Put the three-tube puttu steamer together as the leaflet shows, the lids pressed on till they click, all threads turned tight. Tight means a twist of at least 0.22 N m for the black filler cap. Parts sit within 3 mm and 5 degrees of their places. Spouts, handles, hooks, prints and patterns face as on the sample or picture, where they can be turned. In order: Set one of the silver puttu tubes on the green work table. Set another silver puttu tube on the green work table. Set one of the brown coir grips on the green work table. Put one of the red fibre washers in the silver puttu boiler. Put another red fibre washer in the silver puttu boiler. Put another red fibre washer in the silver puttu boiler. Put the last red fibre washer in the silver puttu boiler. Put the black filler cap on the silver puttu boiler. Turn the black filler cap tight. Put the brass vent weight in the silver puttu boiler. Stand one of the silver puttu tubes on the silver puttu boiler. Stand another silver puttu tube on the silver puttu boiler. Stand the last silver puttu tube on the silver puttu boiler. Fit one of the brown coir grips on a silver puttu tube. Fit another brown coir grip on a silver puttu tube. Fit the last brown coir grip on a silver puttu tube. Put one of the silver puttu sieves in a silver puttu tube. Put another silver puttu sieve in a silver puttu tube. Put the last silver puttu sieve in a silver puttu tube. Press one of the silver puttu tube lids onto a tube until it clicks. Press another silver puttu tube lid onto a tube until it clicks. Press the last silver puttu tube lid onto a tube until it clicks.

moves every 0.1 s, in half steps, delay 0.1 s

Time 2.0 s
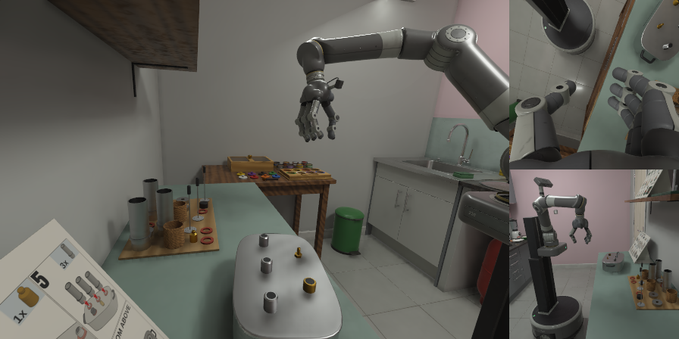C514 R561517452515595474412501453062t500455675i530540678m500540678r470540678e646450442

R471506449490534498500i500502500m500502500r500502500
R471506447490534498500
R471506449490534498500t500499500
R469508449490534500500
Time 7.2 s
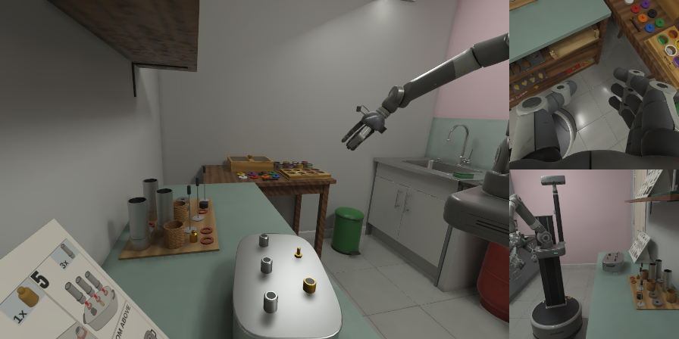C514 R621534533442579520532500595062t500456675i530541678m500541678r470541678e708440441

B521500500
B532500500
R500504504 B542500500
B550500500
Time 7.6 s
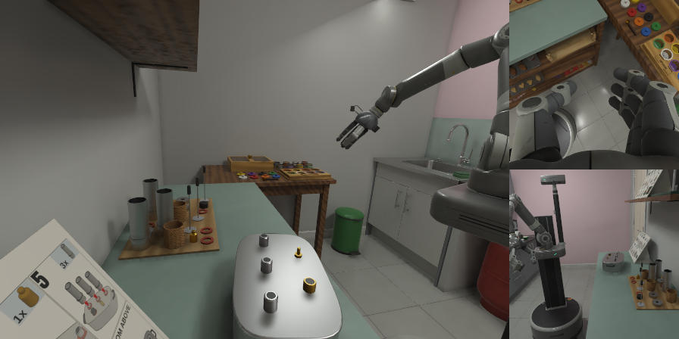C514 R615534542442579520532500595062t500456675i530541678m500541678r470541678e703440448

B556500500
B561500500
B564500500
B564500500
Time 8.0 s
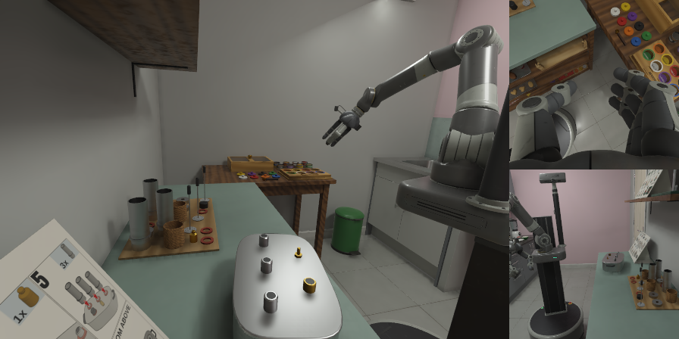C514 R603534564442579520532500595062t500456675i530541678m500541678r470541678e691440470

B562500500
B559500500
B553500500
B545500499
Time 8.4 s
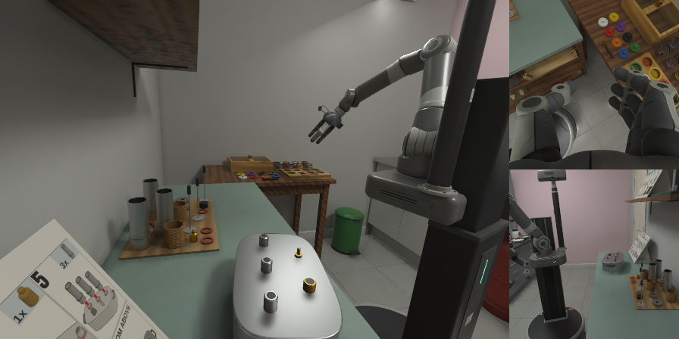C514 R589534588442579520532500595062t500456675i530541678m500541678r470541678e678440494

B536500499
B526500500
B515500500
B505500502
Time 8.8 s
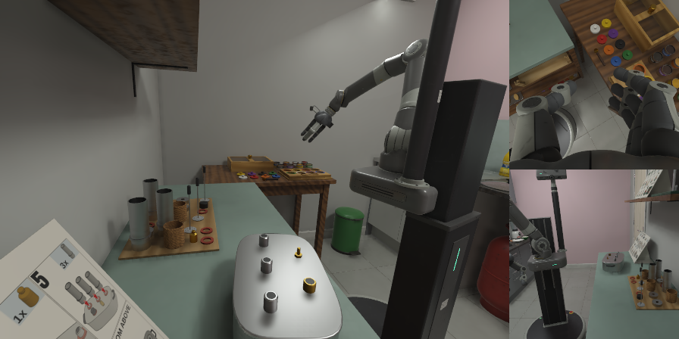C514 R582534601442579520532500595062t500456675i530541678m500541678r470541678e670440509

B501500507
B503500516
B506500526
R495502502 B508500535
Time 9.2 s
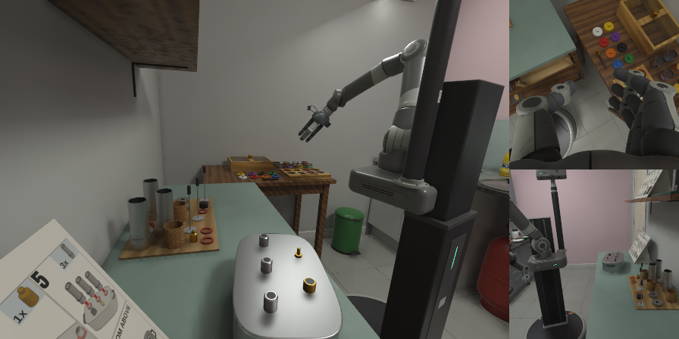C514 R577534600441579518529500596062t500456675i530541678m500541678r470541678e668440511

B510500543
B512501550
R498500499 B514501557
B515501563
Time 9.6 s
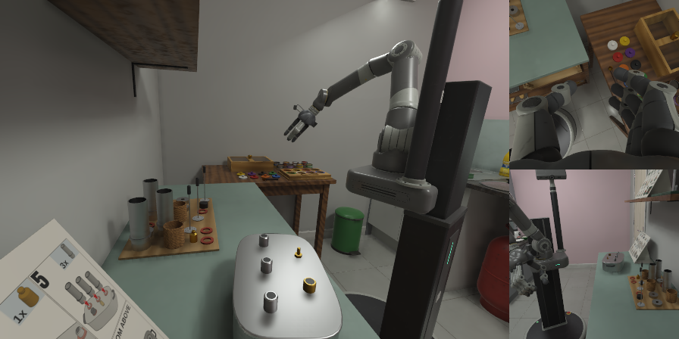C514 R554534592439579510515500599062t500456675i530541678m500541678r470541678e657440516

R498500499 B516501569
B517501573
B518501576
B519501578
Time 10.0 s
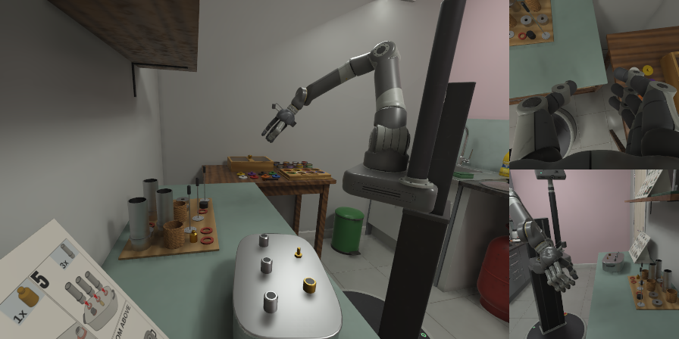C514 R522534574439579496493500600062t500456675i530541678m500541678r470541678e640440522

B519501579
R499500498 B519501578
B518501577
B517501575
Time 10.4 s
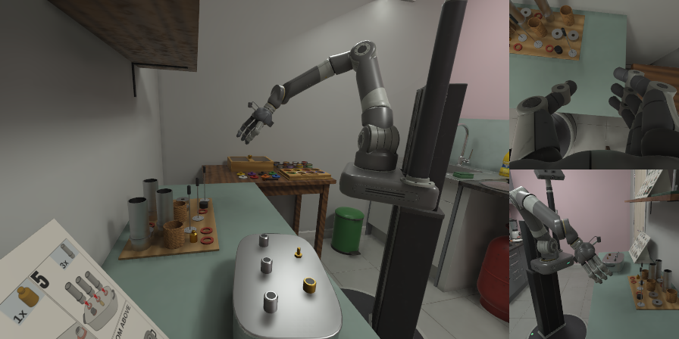C514 R492534546442579482470500595062t500456675i530541678m500541678r470541678e619440524

B517501572
B516501567
B515501562
B513501555
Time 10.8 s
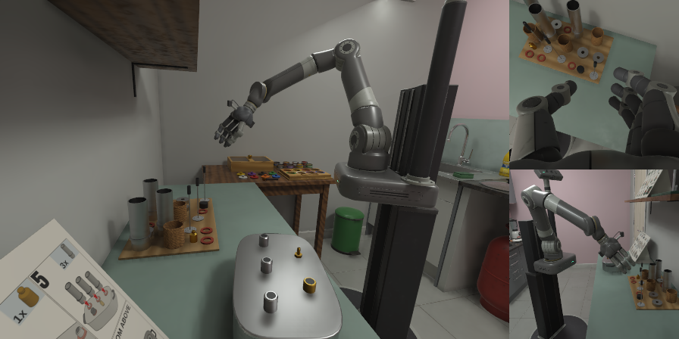C514 R471534515447579469450500586062t500456675i530541678m500541678r470541678e599440521

R502498501 B511501547
B509501539
B508501530
R500500502 B506501521
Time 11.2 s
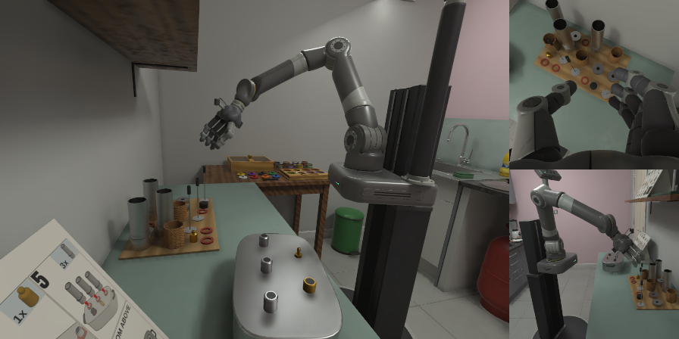C514 R462534494452579462438500578062t500456675i530541678m500541678r470541678e587440517

B503501512
R500500504
hold
hold
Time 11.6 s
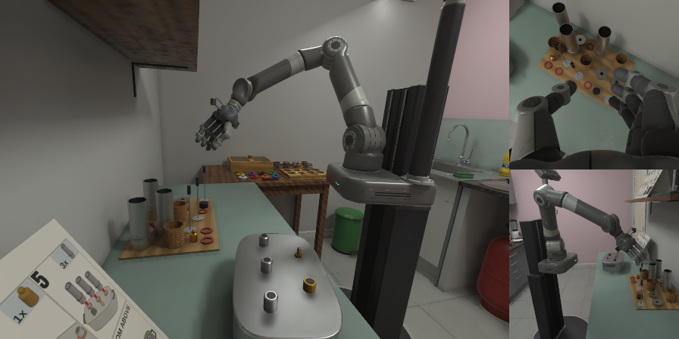C514 R460534489453579461436500577062t500456675i530541678m500541678r470541678e583440516

hold
hold
R488500481 B500500500
R476502460
R466508441500502500500
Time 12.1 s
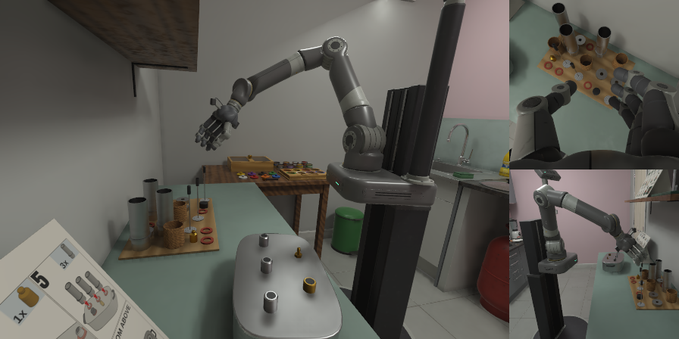C514 R459534488453579461436500576062t500456675i530541678m500541678r470541678e582440516

R463512429
R458516420500502500500
R453520412
R451526408500504502500
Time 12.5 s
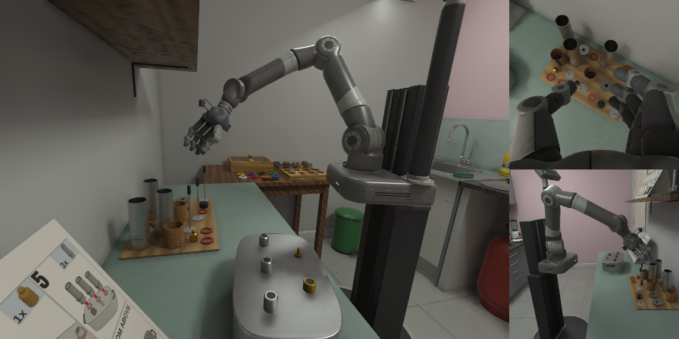C514 R451537473453579461436500577062t500456675i530542678m500541678r470541678e573441511

R453530410
R461534409
R465534409500502500500
R473536414500504500500
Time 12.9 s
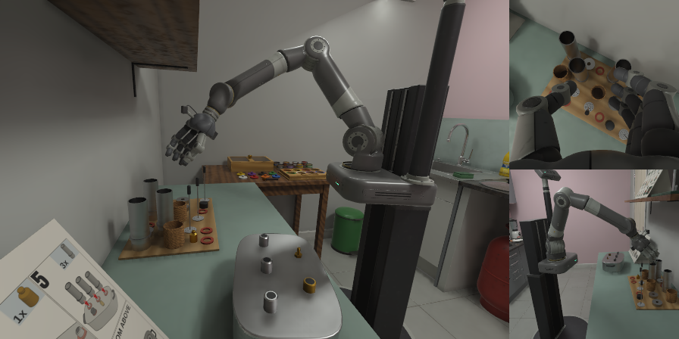C514 R440544452452579461437500578062t500456675i530541678m500541678r470541678e559445502

R480536424
R484538441500502502500
R488536461
R494522480
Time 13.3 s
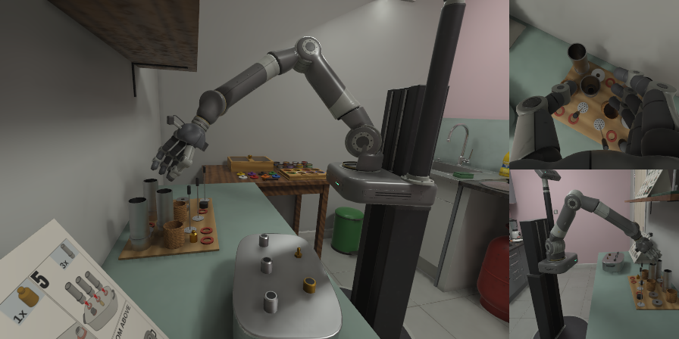C514 R435552435452579462439500579062t500456675i530541678m500541678r470541678e549448492

hold
hold
R500500502
R500504502
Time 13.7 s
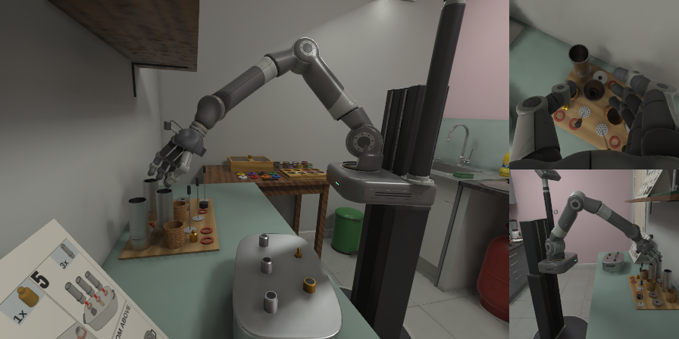C514 R435555433451579462439500579062t500456675i530541678m500541678r470541678e547449490

R500522502
R500542502
R498550502
R500548500
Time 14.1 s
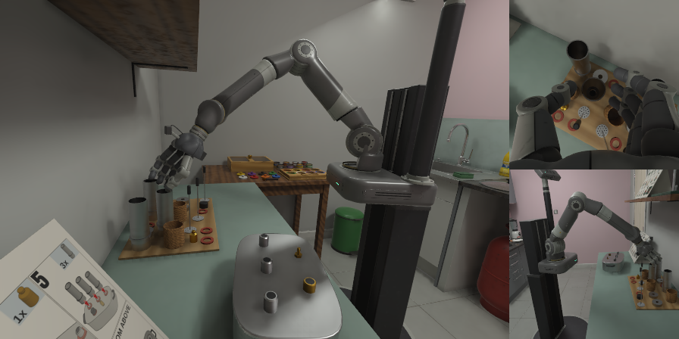C514 R435560433451579462439500579062t500456675i530541678m500541678r470541678e545451491

R500540500
R500536500500502500500
R500528500
R502522500
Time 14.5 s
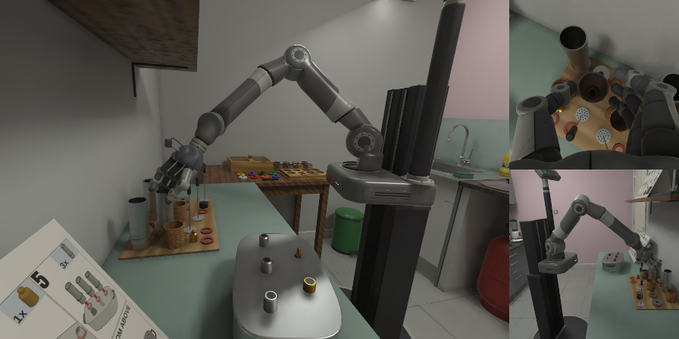C514 R434569433451579462439500579062t500456675i530541678m500541678r470541678e540456492

hold
R500502500
hold
hold
Rt500504500i500496500m500496500r500496500
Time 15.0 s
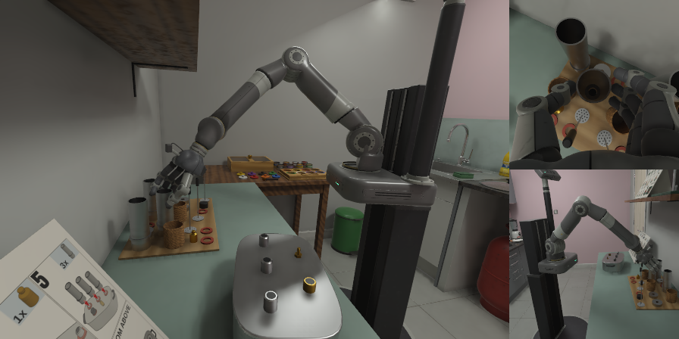C514 R434572433451579463439500580062t500456675i530541678m500541678r470541678e539457492

Rt500512500i500488500m500488500r500488500
hold
Rt500502500i500499500m500499500r500499500
Rt500502499i500502500m500500499r500502500
Rt500506498i500501499m500497498r500501499
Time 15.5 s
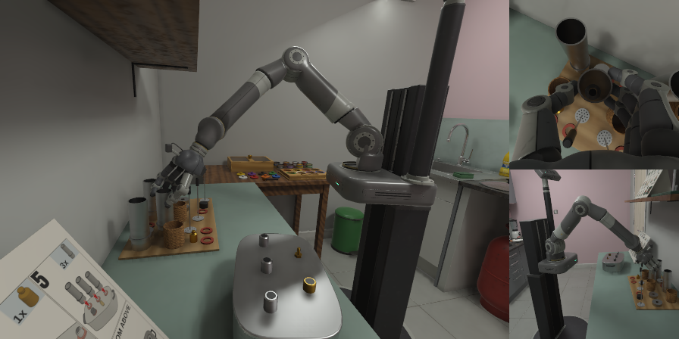C514 R434572433451579463439500580049t500463676i530532678m500535678r470532678e539457492

Rt500509498i500498499m500495499r500498499
Rt500510498i500495499m500493499r500495499
R500498500m500492499
R500488500m500490499
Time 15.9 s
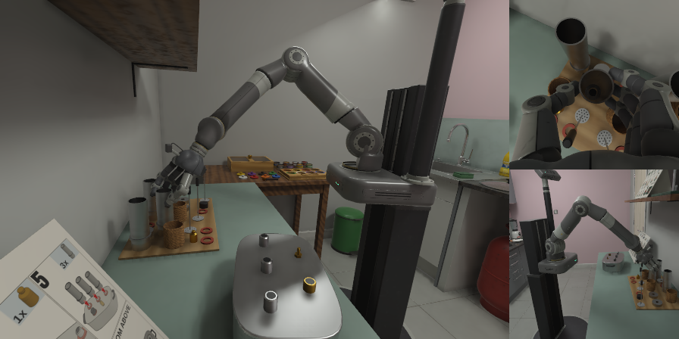C514 R434572433451579463439500580048t500466675i530532677m500537678r470532677e539457492

R500476500i500497500m500489498r500497500
R500460500m500488498e519484504
R502448500t500508499i500497500m500487498
R502444502
